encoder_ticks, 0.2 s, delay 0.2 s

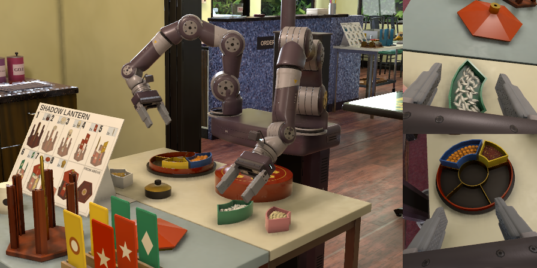R joints 44 -8 65 78 -148 -80 -149, 315 -273 139, 2 69 -72, 100 -2 1, 75. L joints 24 20 40 99 -37 -37 -165, 552 315 76, 81 -4 -59, -6 -100 0, 85. Torso joints 629. Base. Camera 1653 1325 583, -68 -70 -23, -72 70 0
2546,1956,2783,2940,361,1143,356,75,2316,2280,2504,3173,1622,1631,170,85,629,0,0,2048

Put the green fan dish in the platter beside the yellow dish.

2547,1956,2783,2940,360,1143,355,75,2316,2325,2536,3139,1654,1598,130,74,629,0,0,2048
